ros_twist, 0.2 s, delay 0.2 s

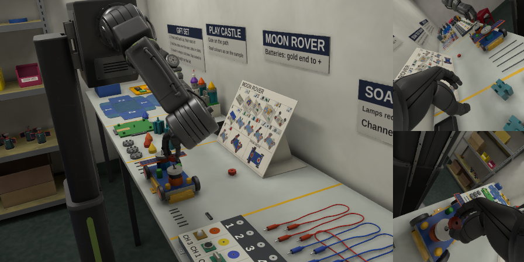R 194 -72 945, 0 0 -100, -38 93 0, 23, tips 13 23 104, 20 60 105, 5 58 105, -9 36 47, -18 35 43. L 388 358 981, 0 0 -100, -17 98 0, 42, tips 12 -12 105, 20 -66 105, 5 -66 105, -9 -34 55, -18 -33 50. Base. Camera -120 -1171 1451, 32 88 -35, 92 -38 -9

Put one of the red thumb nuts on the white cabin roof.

right_twist: {linear: {x: 0.000, y: 0.000, z: 0.000}, angular: {x: 0.00, y: 0.00, z: 0.00}}
right_gripper: {position: 0.008}
right_thumb: {thumb_x: 0.000, thumb_y: 0.000, thumb_z: 0.000}
right_index: {index_x: 0.000, index_y: 0.000, index_z: 0.000}
right_middle: {middle_x: 0.000, middle_y: 0.000, middle_z: 0.000}
right_ring: {ring_x: 0.000, ring_y: 0.000, ring_z: 0.000}
right_little: {little_x: 0.000, little_y: 0.000, little_z: 0.000}
left_twist: {linear: {x: 0.000, y: 0.000, z: 0.000}, angular: {x: 0.00, y: 0.00, z: 0.00}}
left_gripper: {position: 0.042}
left_thumb: {thumb_x: 0.000, thumb_y: 0.000, thumb_z: 0.000}
left_index: {index_x: 0.000, index_y: 0.000, index_z: 0.000}
left_middle: {middle_x: 0.000, middle_y: 0.000, middle_z: 0.000}
left_ring: {ring_x: 0.000, ring_y: 0.000, ring_z: 0.000}
left_little: {little_x: 0.000, little_y: 0.000, little_z: 0.000}
cmd_vel: {linear: {x: 0.000, y: 0.000}, angular: {z: 0.00}}
